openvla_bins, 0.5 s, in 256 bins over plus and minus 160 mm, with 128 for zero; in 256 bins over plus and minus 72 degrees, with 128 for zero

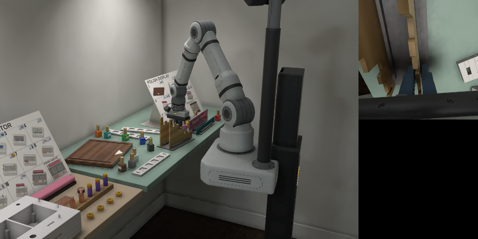R -6 65 2270, -1 95 31, -83 -18 53, 11. Camera 807, 1 -95 -31

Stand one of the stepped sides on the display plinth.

127 114 123 128 128 128 1
